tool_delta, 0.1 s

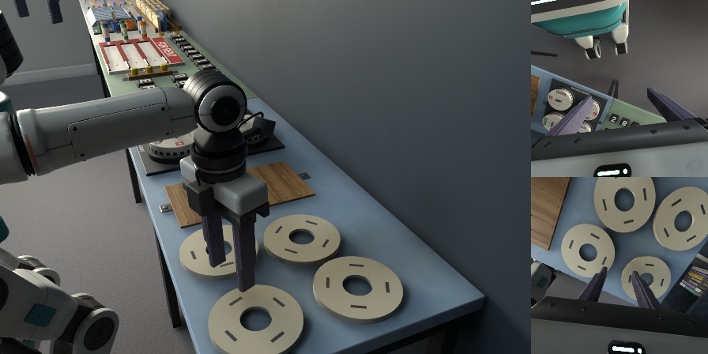R -59 448 504, 2 100 2, 66 1 -75, 58. L -525 198 1094, 0 100 0, -81 0 59, 128. Base. Camera 483, -1 51 86, 100 2 0

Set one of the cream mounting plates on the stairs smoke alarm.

R485530502499498498500 L500500500 B500500500
